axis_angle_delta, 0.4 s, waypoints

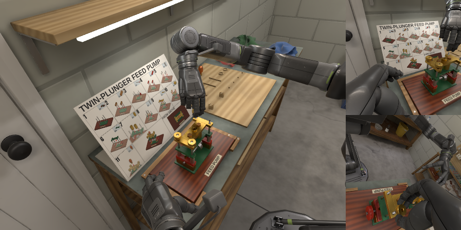R 526 -137 184, 2 1 -100, -42 91 1, 17, tips 14 30 124, 23 61 125, 6 62 125, -10 43 56, -22 42 51. L 519 139 152, -13 -60 -79, -89 43 -18, 96, tips 15 12 123, 21 -106 124, 4 -106 125, -13 -107 122, -28 -104 102. Base. Camera 426 362 610, 26 -71 -65, -96 -28 -8

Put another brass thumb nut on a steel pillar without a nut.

right position: 0.0 -0.2 -1.3; rotation: 0.70 -0.71 -0.03 1.8; gripper: 0.2; thumb: 0.0 1.0 -0.3; index: -0.1 -0.5 -0.1; middle: 0.0 -0.6 -0.2; ring: 0.0 0.0 0.0; little: 0.0 0.0 0.0
left position: 0.0 0.0 0.0
base: 0.0 0.0 0.0
